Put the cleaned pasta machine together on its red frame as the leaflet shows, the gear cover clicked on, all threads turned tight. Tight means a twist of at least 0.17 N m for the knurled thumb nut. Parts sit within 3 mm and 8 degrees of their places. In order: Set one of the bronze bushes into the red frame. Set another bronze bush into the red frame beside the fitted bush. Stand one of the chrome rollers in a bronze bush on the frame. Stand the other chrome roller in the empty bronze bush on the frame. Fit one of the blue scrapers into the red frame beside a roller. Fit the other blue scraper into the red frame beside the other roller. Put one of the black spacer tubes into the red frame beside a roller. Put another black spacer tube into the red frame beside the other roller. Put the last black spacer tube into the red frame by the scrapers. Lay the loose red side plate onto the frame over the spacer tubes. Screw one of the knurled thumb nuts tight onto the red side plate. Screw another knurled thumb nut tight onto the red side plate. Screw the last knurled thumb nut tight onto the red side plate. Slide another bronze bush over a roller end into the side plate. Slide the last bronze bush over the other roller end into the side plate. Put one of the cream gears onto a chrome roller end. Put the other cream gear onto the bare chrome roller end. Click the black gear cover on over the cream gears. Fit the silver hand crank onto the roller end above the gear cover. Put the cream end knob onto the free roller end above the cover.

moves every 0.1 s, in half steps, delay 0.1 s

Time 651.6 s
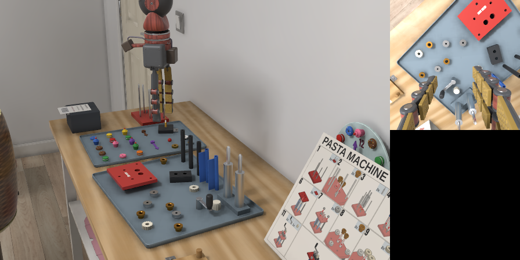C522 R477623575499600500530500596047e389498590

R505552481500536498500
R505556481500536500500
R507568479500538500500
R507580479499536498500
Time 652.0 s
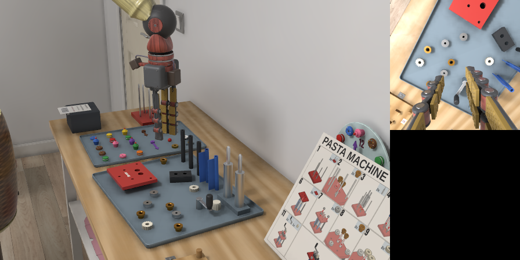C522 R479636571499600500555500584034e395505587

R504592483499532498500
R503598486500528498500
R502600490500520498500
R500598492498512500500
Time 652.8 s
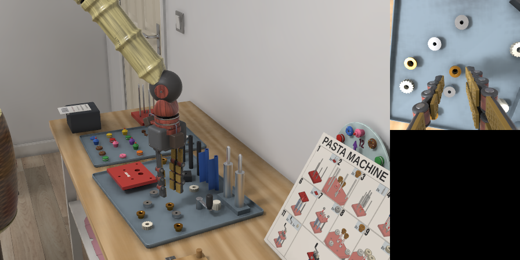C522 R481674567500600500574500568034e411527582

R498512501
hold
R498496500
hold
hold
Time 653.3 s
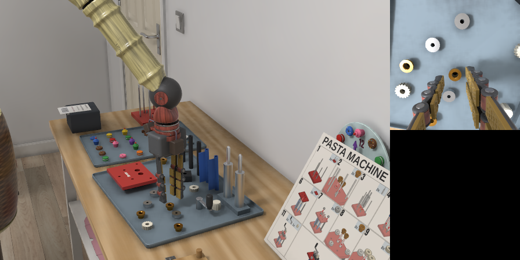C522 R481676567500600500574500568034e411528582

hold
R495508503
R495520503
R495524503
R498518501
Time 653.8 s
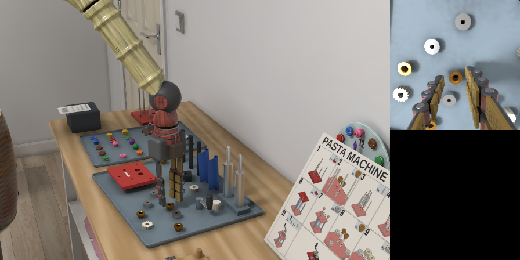C522 R481680567500600500573500568034e413531582

R498508501
hold
hold
hold
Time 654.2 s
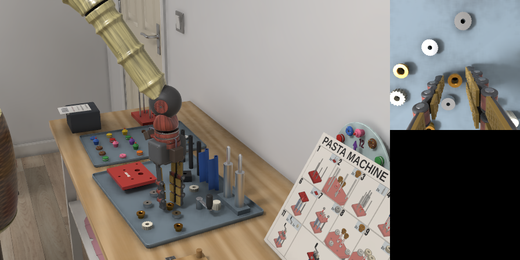C522 R481681568500600500573500568034e413532582

R498498500500498500483
hold
hold
hold
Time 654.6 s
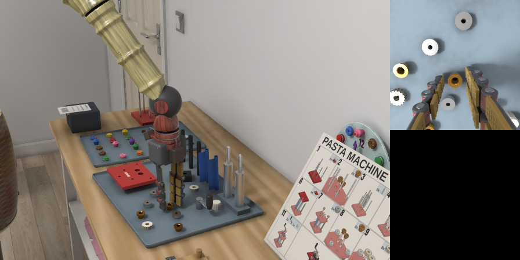C522 R481681567500600500573500568033e413532582

hold
hold
hold
hold
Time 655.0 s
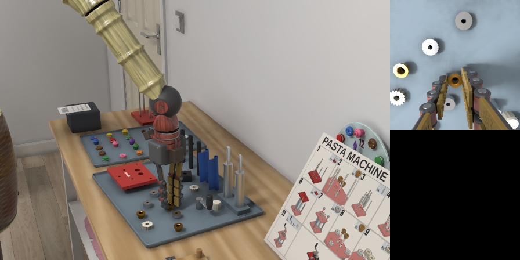C522 R481681567500600500573500568021e413532582

R496492501
R496480501
R497464505
R496448517
R493440535
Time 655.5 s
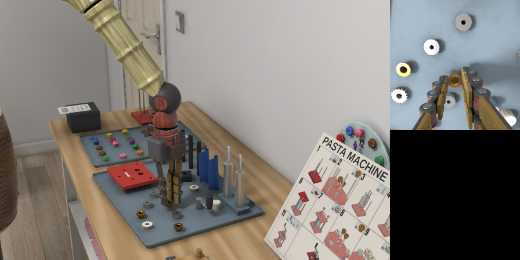C522 R481677568500600500573500568021e411527583

R489438559
R487438577500502500500
R486442589
R484448595
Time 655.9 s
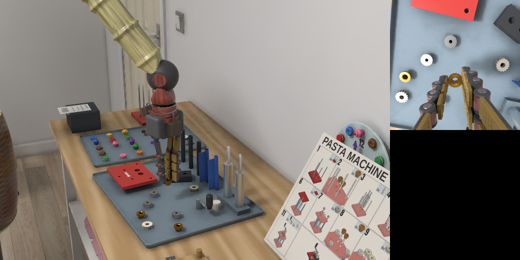C522 R479664582501600500573500568021e405517592

R484454597
R484458599
R483460601
R483462603502502500500
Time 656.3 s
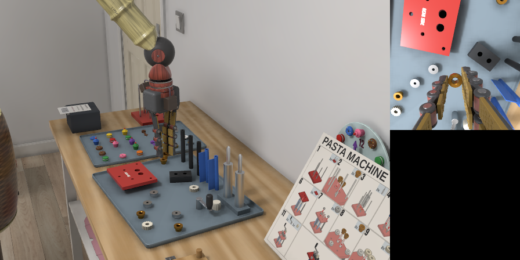C522 R476655603501600499573500568021e400510604

R485464603
R482468605
R484470605
R484470605
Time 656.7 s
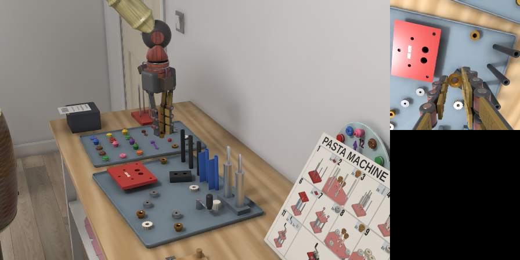C522 R473648625500600499574500567021e395507614

R484470605
R484472605502502500500
R482474605
R482476605
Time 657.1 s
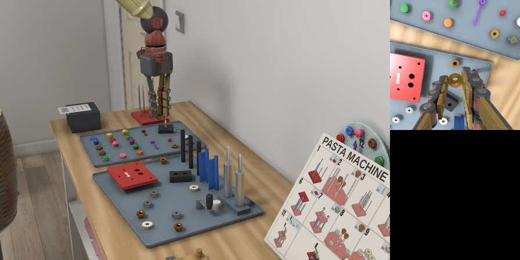C522 R470643645500600499575500567021e393505622

R484476605
R484476605
R484478605
R482478605502502500500
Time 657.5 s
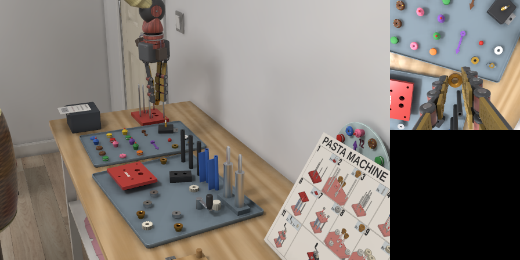C522 R467638671500600499575500566021e390506635

R482480605
R484478605
R485480603
R485480603
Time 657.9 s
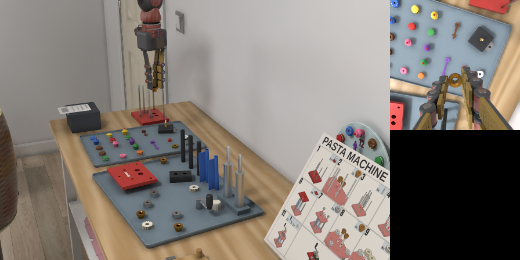C522 R464635694500600499575500566021e388509646

R483484603
R484484605502502500500
R484484605
R485486603
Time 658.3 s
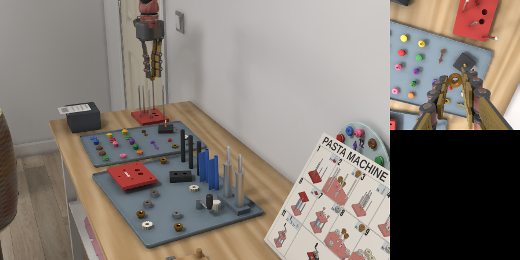C522 R460632717500600499576501565021e388516658

R485488601
R485490599
R486492589
R487496577502502499500
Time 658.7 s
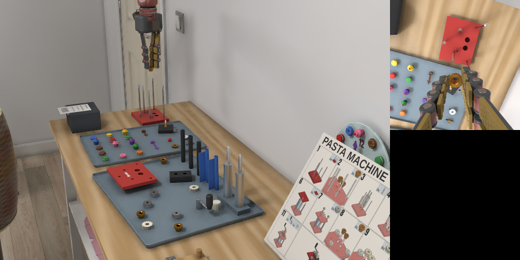C522 R457630739500600499576501565021e388525669

R492500558
R495508538
R498524518
R498540501
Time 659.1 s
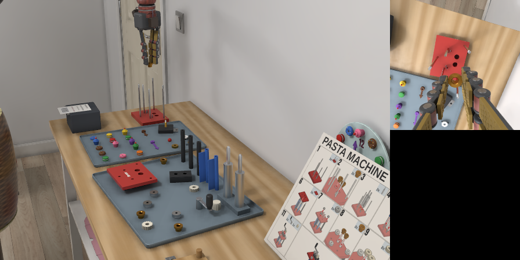C522 R456632751500600499577500564021e388532675

R499540496
R499528496
R499512496
hold
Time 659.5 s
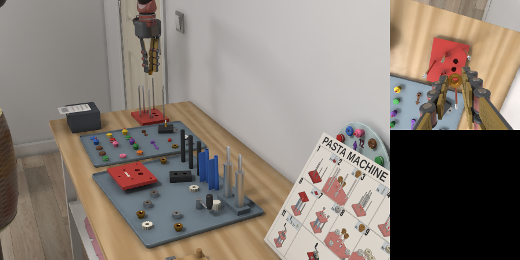C522 R456640751500600500577500564021e389535676

hold
hold
hold
R499496496
R501496494
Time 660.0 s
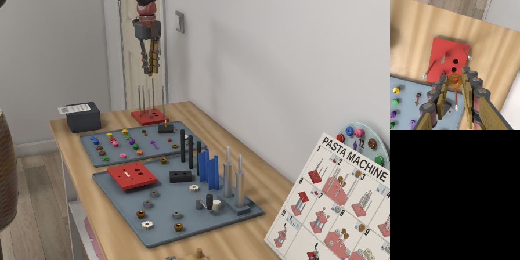C522 R456640751500600500577500564021e389535676

hold
R500494494
hold
hold
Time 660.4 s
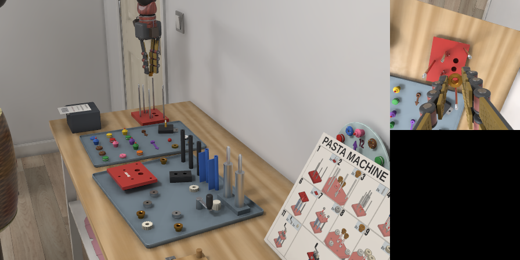C522 R456640751500600500577500564021e389535676

R501508496
R505524495500500502500
R508542492
R508554492
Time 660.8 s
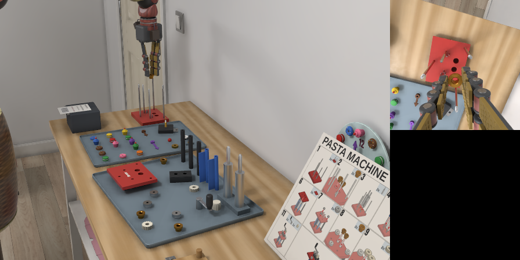C522 R457645750499600499577501564021e391539677

R503566495
R499576496
R497580495
R499576496
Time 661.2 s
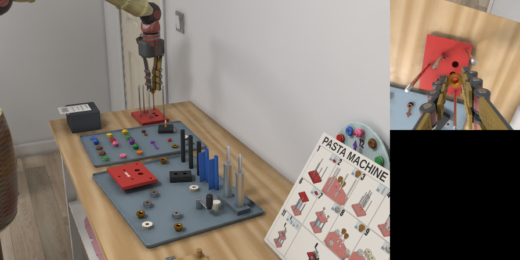C522 R458662750499600499577501564021e393548679

R499564496
R499550498
R497536497
R497522497
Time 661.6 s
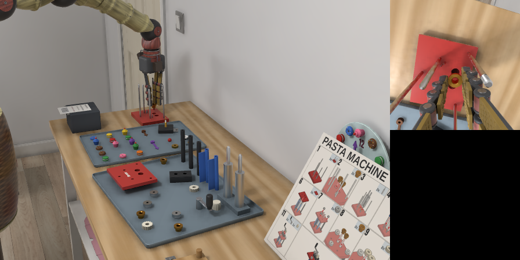C522 R458674750499600499577501564021e394556680

R499510496
hold
hold
hold
hold
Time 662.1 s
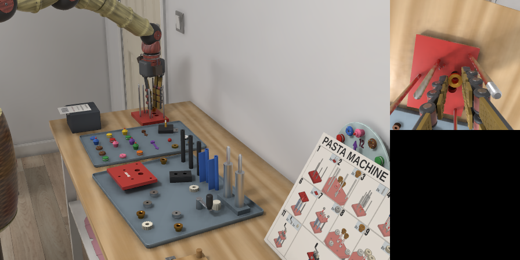C522 R458676750500600499577501564021e395557680

R499500498
R499504498
R499508498
R499506498
R499506496
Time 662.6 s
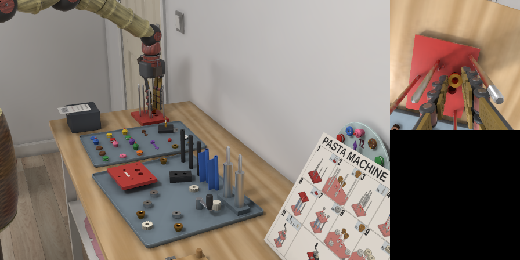C522 R458678750499600499577501564021e395558681

R499504496
R499504496
R499504498
R499506498
